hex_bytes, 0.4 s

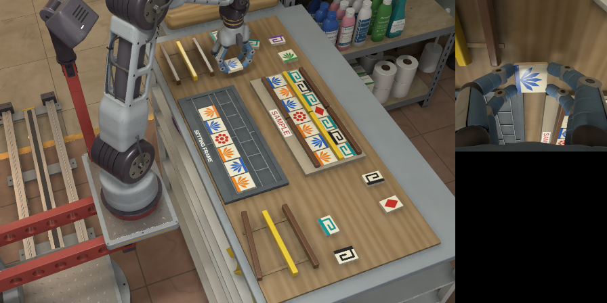R 19 1104 1278, 0 100 0, 92 0 39, 45, tips 18 -31 146, 18 31 146, -18 31 146, -18 -31 146. Base. Camera 1165, 0 77 64, 100 0 0

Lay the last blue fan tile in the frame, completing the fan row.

5764237DA7F8805848C2C800800800800800800800800800800800800800800800
